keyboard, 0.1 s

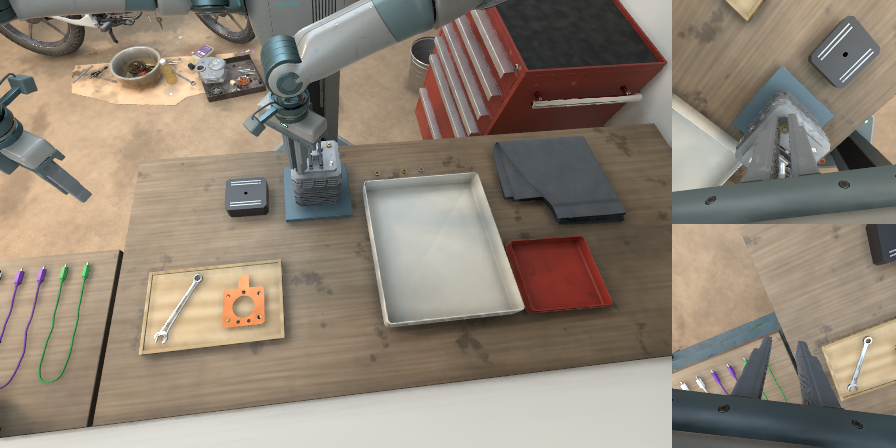R -514 586 356, 0 100 0, 91 0 -41, 33. L -73 626 455, 0 100 0, -84 0 55, 12. Base. Camera 813, 2 90 44, 100 -2 0

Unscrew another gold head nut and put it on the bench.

L> a1 e5 z10
